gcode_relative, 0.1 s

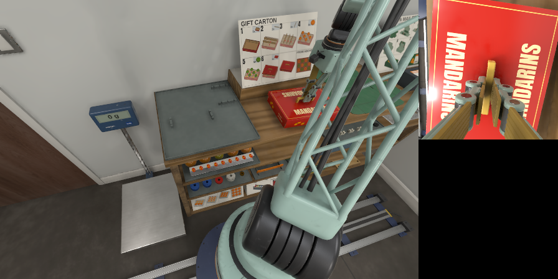R 394 -592 87, 0 0 -100, 94 -34 0, 10. Camera 44 171 640, 53 -32 -79, -52 -86 0

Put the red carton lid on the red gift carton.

G91 G1 X0.0 Y0.0 Z0.0 A0.0 B0.0 C0.0 S40.3
